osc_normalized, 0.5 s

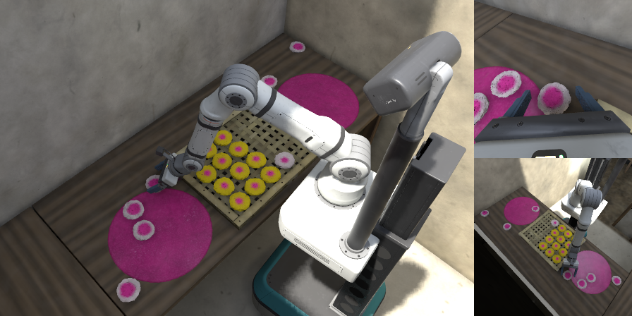R 618 299 38, 62 33 -71, 48 -88 1, 90. Base. Camera -155 822 1360, 36 -47 -80, -79 -62 1

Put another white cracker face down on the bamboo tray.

[-0.001, 0.001, -0.098, 0.030, -0.045, 0.001, -0.49, 0.000, 0.000, 0.000]
